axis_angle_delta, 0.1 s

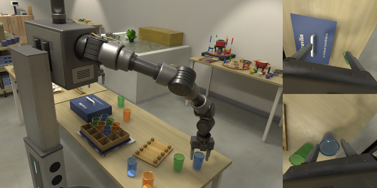R 406 -652 873, 0 1 -100, 63 -78 0, 69. L 460 281 995, 0 0 -100, 98 -18 0, 110. Base. Camera -519 -1025 1654, 69 59 -41, 67 -74 4

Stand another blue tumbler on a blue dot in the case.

right position: 0.0 0.0 -0.1; rotation: -0.37 -0.92 -0.15 0.2; gripper: 4.5
left position: 0.0 0.0 0.0
base: 0.0 0.0 0.0
